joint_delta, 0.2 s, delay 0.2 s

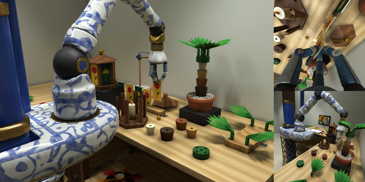R joints -13 36 -2 92 1 52 8, 559 98 933, 1 0 -100, 100 4 1, 0, tips 0 -10 147, 6 4 146, -5 4 146. Torso joints 540. Base. Camera -324 -737 1247, 64 71 -29, 74 -67 -2

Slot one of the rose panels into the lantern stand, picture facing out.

R547366547583492563315509t500517491i482489486m519488486 B500500500
